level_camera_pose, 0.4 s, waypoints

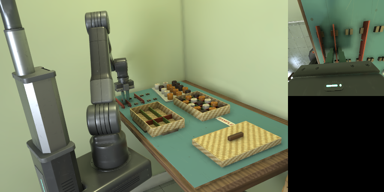R -162 526 1396, 0 100 0, 91 0 40, 14. Base. Camera 554, -3 34 94, 100 10 0
R460631599500600500591500540014 B500500500

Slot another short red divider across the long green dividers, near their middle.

R460632599500600500592500540000 B500500499
